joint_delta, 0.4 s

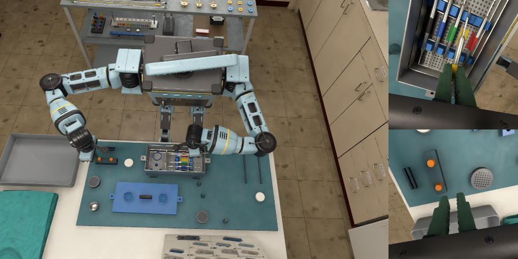R joints 114 79 -85 120 91 -93 -49, 407 -396 165, 1 0 -100, 100 0 1, 12. L joints 103 26 -84 126 82 -97 17, 348 62 116, 0 0 -100, -99 -14 0, 6. Torso joints 420. Base. Camera 892 14 1358, -48 4 -88, -2 100 5

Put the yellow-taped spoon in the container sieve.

R499500500500500501500500 L496431479468483509462494
